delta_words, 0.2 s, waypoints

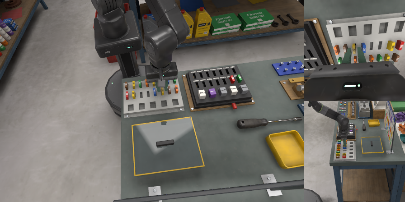R -6 540 383, 0 100 0, -100 0 -9, 19. Base. Camera 588, -8 86 51, 100 9 0

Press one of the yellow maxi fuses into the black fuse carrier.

R down 11 tipaway 0 B500500500
